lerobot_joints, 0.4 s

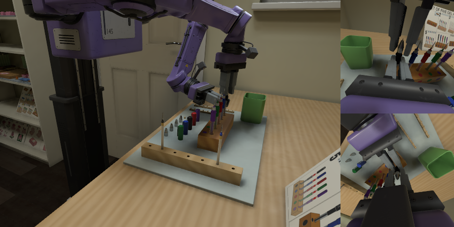R joints 93 9 78 74 -55 -96 -53, 532 17 140, -1 0 -100, 56 83 0, 20. L joints 104 -1 27 111 -32 97 124, 528 19 94, 93 -29 -21, -30 -95 0, 12. Torso joints 760. Base. Camera 630 -701 333, -36 86 -37, 92 39 2
{"right_j1.pos": 92.7, "right_j2.pos": 9.4, "right_j3.pos": 78.5, "right_j4.pos": 73.9, "right_j5.pos": -54.9, "right_j6.pos": -96.3, "right_j7.pos": -53.3, "right_grip.pos": 21, "left_j1.pos": 104.0, "left_j2.pos": -1.4, "left_j3.pos": 27.3, "left_j4.pos": 111.0, "left_j5.pos": -31.9, "left_j6.pos": 96.8, "left_j7.pos": 123.6, "left_grip.pos": 12, "t1.pos": 759.7, "forward.pos": 0.0, "left.pos": 0.0, "turn_left.pos": 0.0}

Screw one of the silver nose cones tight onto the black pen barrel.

{"right_j1.pos": 85.1, "right_j2.pos": 10.5, "right_j3.pos": 87.9, "right_j4.pos": 74.2, "right_j5.pos": -61.3, "right_j6.pos": -103.4, "right_j7.pos": -107.4, "right_grip.pos": 21, "left_j1.pos": 103.0, "left_j2.pos": -1.9, "left_j3.pos": 26.9, "left_j4.pos": 110.1, "left_j5.pos": -32.2, "left_j6.pos": 97.1, "left_j7.pos": 123.9, "left_grip.pos": 0, "t1.pos": 765.3, "forward.pos": 0.0, "left.pos": 0.0, "turn_left.pos": 0.0}
